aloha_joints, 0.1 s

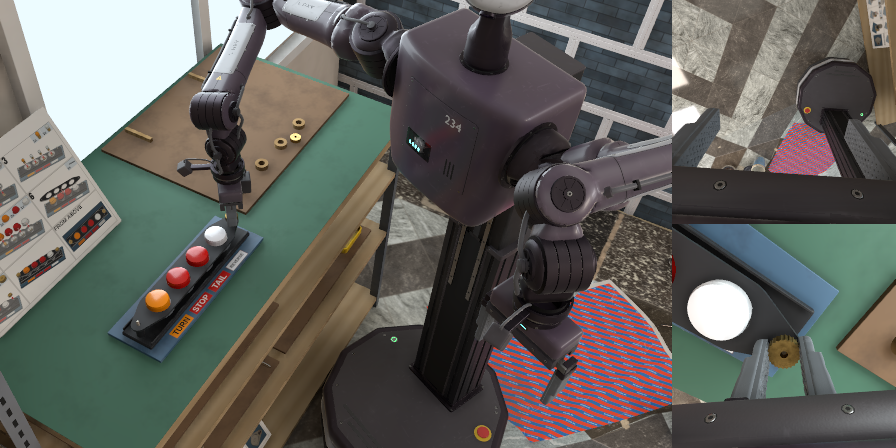R joints 61 79 -81 118 -74 -14 153, 353 -342 69, 0 0 -100, -45 -89 0, 25. L joints 13 139 2 120 -78 50 120, 340 382 409, 0 0 -100, 0 -100 0, 110. Torso joints 825. Base. Camera 889 632 1247, -44 -51 -74, -79 61 5
[0.235, 2.419, 0.042, 2.087, -1.359, 0.868, 2.098, 1.00, 1.059, 1.385, -1.421, 2.052, -1.291, -0.246, 2.667, 0.23, 0.825, 0.000, 0.000, 0.000]

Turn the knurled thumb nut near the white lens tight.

[0.234, 2.419, 0.042, 2.086, -1.359, 0.868, 2.098, 1.00, 1.059, 1.387, -1.420, 2.054, -1.293, -0.245, 2.675, 0.37, 0.825, 0.000, 0.000, 0.000]
